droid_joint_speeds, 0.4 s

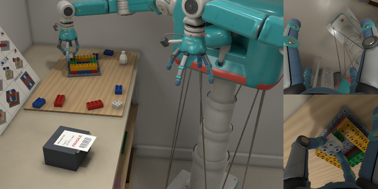R joints -33 66 38 86 -108 92 23, 172 -725 895, 0 0 -100, -65 76 -1, 25, tips 0 -19 122, 88 0 115, 0 19 122, -88 0 116. L joints 98 26 -66 100 -80 96 5, 354 -7 1089, 0 0 -100, 0 -100 0, 126, tips 0 73 123, 73 0 123, 0 -73 123, -73 0 123. Torso joints 475. Base. Camera 1184 359 1541, -72 -47 -51, -56 83 4

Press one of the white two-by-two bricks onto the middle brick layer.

[-0.08, -0.08, -0.01, 0.17, -0.02, -0.05, -0.07, 0.92, 0.000, 0.000, 0.000, -0.017, 0.000, 0.009, 0.000, 0.000, 0.000, 0.011, 0.000, 0.005, 0.00, 0.00, 0.00, 0.00, 0.00, 0.00, 0.00, 0.00, 0.000, 0.000, 0.000, 0.000, 0.000, 0.000, 0.000, 0.000, 0.000, 0.000, 0.000, 0.000, 0.000, 0.000, 0.000, 0.000]
